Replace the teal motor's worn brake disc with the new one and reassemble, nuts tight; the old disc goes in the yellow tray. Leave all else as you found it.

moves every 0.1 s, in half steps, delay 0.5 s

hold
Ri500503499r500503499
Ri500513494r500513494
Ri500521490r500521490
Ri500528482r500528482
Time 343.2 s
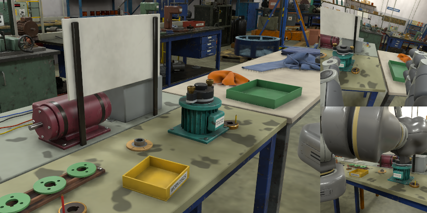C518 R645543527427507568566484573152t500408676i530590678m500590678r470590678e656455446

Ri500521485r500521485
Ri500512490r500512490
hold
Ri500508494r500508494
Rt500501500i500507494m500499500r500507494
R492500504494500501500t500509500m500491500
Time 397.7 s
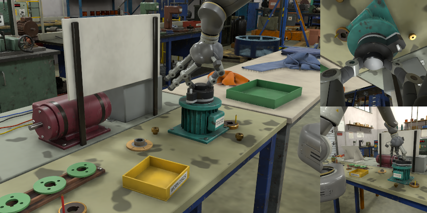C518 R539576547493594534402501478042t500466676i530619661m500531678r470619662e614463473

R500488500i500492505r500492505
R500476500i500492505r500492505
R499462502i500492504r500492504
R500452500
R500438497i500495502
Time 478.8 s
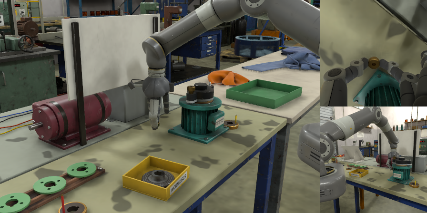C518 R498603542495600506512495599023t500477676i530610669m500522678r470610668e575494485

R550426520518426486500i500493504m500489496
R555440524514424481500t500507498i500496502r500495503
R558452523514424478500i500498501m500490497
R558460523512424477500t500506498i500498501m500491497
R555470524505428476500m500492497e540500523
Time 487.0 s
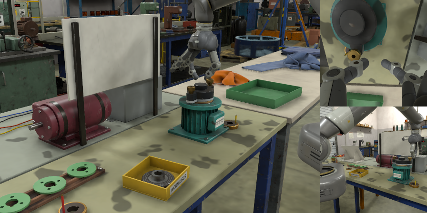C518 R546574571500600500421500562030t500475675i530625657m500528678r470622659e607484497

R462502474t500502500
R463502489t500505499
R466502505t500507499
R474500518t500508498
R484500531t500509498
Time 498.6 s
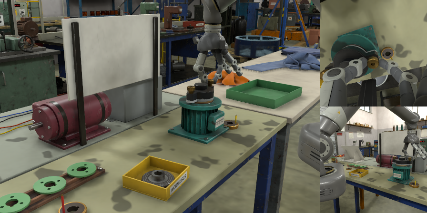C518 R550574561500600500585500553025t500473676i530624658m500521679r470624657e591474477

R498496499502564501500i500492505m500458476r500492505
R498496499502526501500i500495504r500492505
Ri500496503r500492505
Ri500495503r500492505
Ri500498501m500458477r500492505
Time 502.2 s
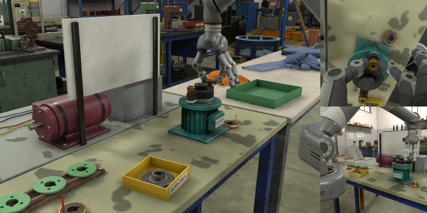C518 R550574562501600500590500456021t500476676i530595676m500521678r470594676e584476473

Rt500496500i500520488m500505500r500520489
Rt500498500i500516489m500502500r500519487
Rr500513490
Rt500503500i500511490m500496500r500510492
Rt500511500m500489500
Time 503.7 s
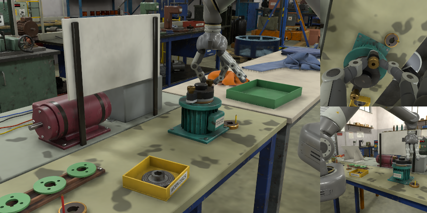C518 R549574561500600500597500475023t500475675i530622659m500521678r470623658e585476474

Ri500492505
hold
Ri500494503r500501499
Rt500522491i500496502m500465484
Rt500508498i500501500m500487496
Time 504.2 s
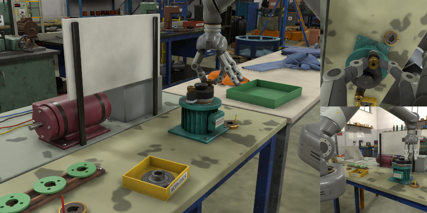C518 R549574561500600500591500458021t500476675i530611668m500521677r470606671e584476473

Rt500499500i500504498m500501500r500502499
R500498500t500498500m500502500
Rt500497500i500501499m500503500
Rt500496499m500503499
R500496500t500495500i500509494m500505500r500508494
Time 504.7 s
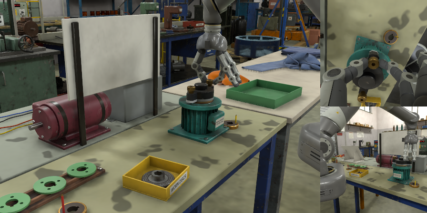C518 R549574561500600500590500457022t500476675i530602673m500521678r470604673e584476473

R500484500t500497500i500514490r500511492
R500472497500498500500i500514490r500509493
R498466493502494501500i500511491r500515488
R491466488505490504500i500507494
R482474474511482508500
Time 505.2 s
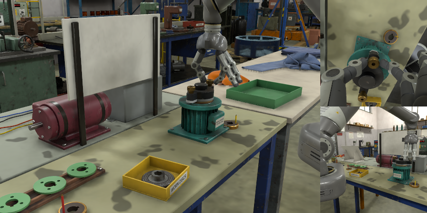C518 R549574561500600500590500457031t500471675i530607670m500526678r470606671e584476473

R474484458517472510500i500503498
R462490441520456510500r500506494
R451494433519442504500r500503497
R448498433505438494500r500503497
R450504440492442484500
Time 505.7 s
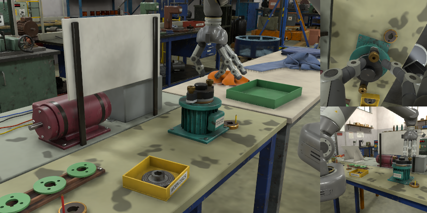C518 R547566558497600505593505465036t500470675i530623658m500529678r470618663e587471468

R456512452484454481500r500507494
R465516461482468484500
R480524477487482490500
R492532491495492496500r500504496
R498534496
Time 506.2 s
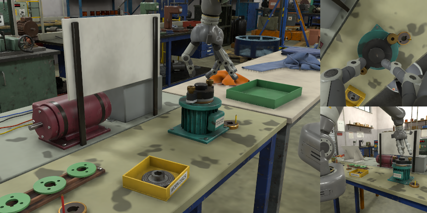C518 R536565543491599511599507511036t500470675i530625657m500529678r470617663e592464457

R500528497499500502500
R502516501r500504496
Rr500503497
R500500500
hold
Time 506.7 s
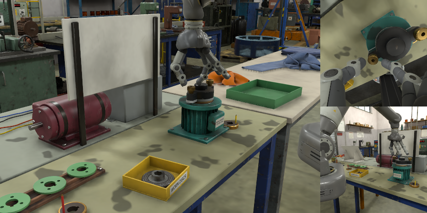C518 R529572535500600500595499532036t500470675i530625657m500529678r470622659e585469461

hold
Rr500503497
Rt500507500m500492500r500504496
Rt500502500m500495499
Rt500512497i500496503m500481494r500502498
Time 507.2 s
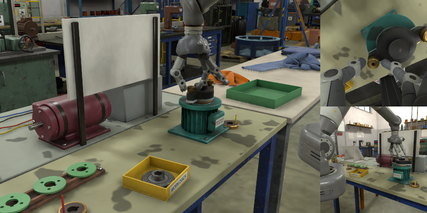C518 R529574535500600500595500532036t500470675i530625657m500529678r470620661e585470462

Rt500504500i500500499m500495500r500505495
Rt500499500i500501499m500500501
Rt500510497i500499501m500483494r500504496
Rt500522491i500495504m500466483r500501500
Rt500529487i500493506m500456475r500496503
R500500500500524500500i500492506m500458476r500494504
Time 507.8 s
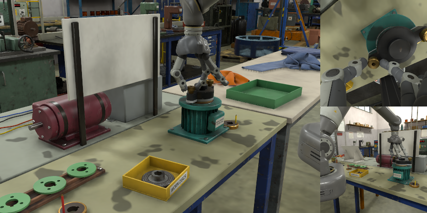C518 R529574535500600500595500532024t500475675i530622659m500522677r470619662e585470462

R500498500500568500500t500528487i500492506m500457476r500492506
R500498500500574500500i500492506m500458477r500492505
R500498500500538500500i500492505r500492505
Ri500492505r500493504
Ri500492505r500492504
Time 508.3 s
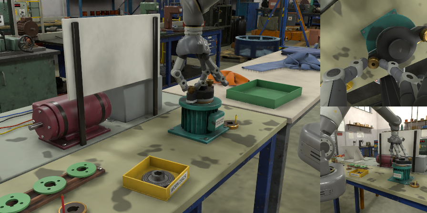C518 R529574535500600500597500525021t500476675i530618663m500521677r470615665e584470461

Ri500492505r500492504
Ri500492505r500493504
R500496500500502500500i500493504r500493503
hold
hold
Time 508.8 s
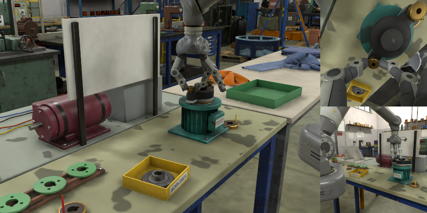C518 R529574535500600500600500492021t500477674i530606670m500521677r470604672e582470460

R500496500500522500500
R500496500500540500500
R500496500500528500500
hold
hold
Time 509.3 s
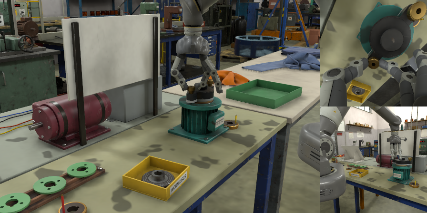C518 R529574535500600500600500491021t500477674i530597676m500521677r470595676e582470460

R500496500502548501500
R500496500502586501500
R500496500500562500500
R500496500500522500500
hold
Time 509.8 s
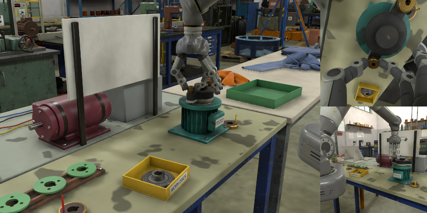C518 R529574535501600500596499473021t500477674i530597676m500521677r470594676e581471459

hold
R500496500500546500500
R500496500500586500500
R500496500500562500500
R500496500500522500500
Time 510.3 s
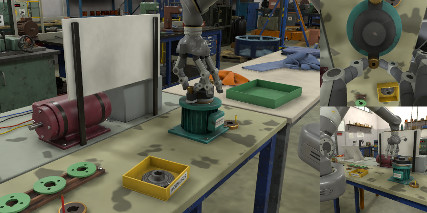C518 R529574535500600500577500436021t500477674i530597676m500521677r470594676e578472456

hold
R500496500502502501500
hold
hold
R500498500500522500500
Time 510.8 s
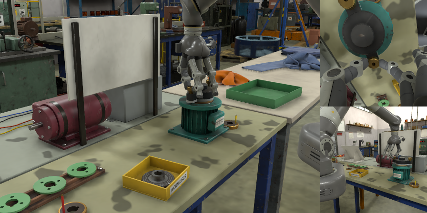C518 R529574535501600500545499411021t500477674i530597676m500521677r470594676e575473454

R500496500500540500500e476514482
R500496500500530500500
R500496500500512500500
hold
hold
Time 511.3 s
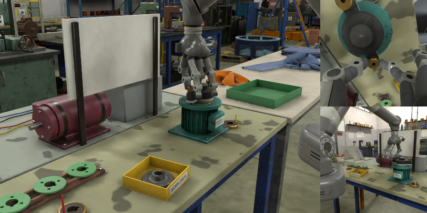C518 R529574535500600500540500408021t500477674i530597676m500521677r470594676e575473454

R500496500502520501500
R500498500502540501500e472516477
R503500500500546500500e443542459
R501500498500546500500e425562451
R500498500500536500500e439556461
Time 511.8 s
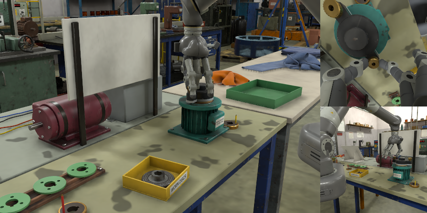C518 R529574535500600499528499404021t500477674i530597676m500521677r470594676e572475452

hold
R500498500500506500500
hold
hold
Rt500514495m500477491e492508494
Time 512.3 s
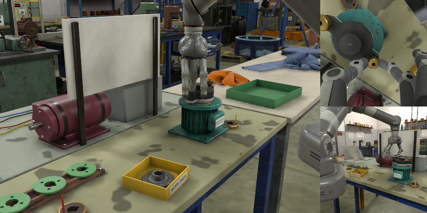C518 R529574535500600500492500400021t500477674i530597676m500521677r470594676e559486443

R500498500500502500500t500501500m500499500
R500498500501498498500t500498500m500501500e490512493
R500498500502490501500t500498500m500502500e492510494
R500500500500462500500t500497499m500503499
R502500501500430500500
